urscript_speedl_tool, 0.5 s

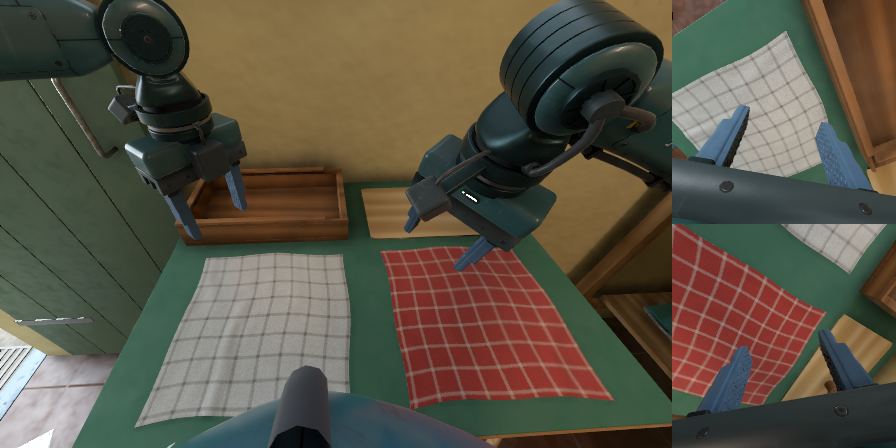R 127 246 238, -8 97 23, -72 -22 66, 65. L -166 246 290, 1 100 0, 61 0 80, 65. Base. Head -5 42. Camera 383, 0 67 74, 100 0 0

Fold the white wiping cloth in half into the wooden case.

speedl(in_tool([0.087, 0.046, 0.031, 0.21, 0.00, 0.65]), a=5) # right
rq_move(128) # right
speedl(in_tool([-0.007, -0.072, 0.033, 0.00, 0.00, -0.53]), a=5) # left
rq_move(128) # left
set_base([0.000, 0.000, 0.000])
set_head([0.00, 0.00])
